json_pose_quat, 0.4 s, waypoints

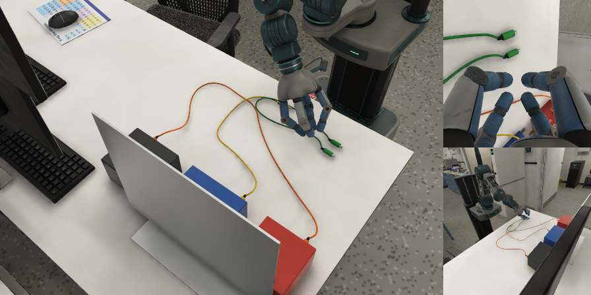R 553 191 84, 19 61 -77, 80 37 48, 25, tips 0 -22 157, 22 0 157, 0 22 157, -22 0 157. Camera 1213 536 994, -41 -42 -81, -68 73 -4
{"arm": {"position": [0.553, 0.191, 0.084], "rotation": [0.069, -0.456, -0.823, -0.331], "gripper": 0.025, "thumb": [0.000, -0.022, 0.157], "index": [0.022, 0.000, 0.157], "middle": [0.000, 0.022, 0.157], "ring": [-0.022, 0.000, 0.157]}}

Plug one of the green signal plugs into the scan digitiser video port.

{"arm": {"position": [0.517, 0.193, 0.080], "rotation": [0.120, -0.359, -0.880, -0.286], "index": [0.021, 0.000, 0.157], "ring": [-0.021, 0.000, 0.157]}}
